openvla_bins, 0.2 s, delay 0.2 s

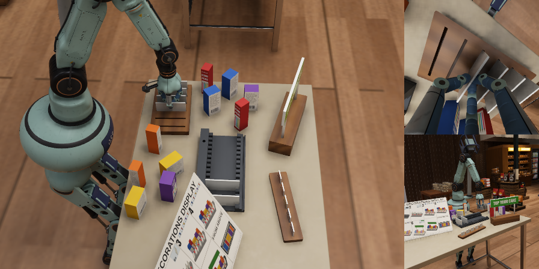R -117 -118 1875, 2 65 76, 3 -76 65, 1, tips 0 -11 146, 6 4 146, -6 4 146. Base. Camera 1389, -2 -66 -75

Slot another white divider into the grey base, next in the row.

128 120 118 128 129 129 0 128 128 128 128 128 128 128 128 128 128 128 128
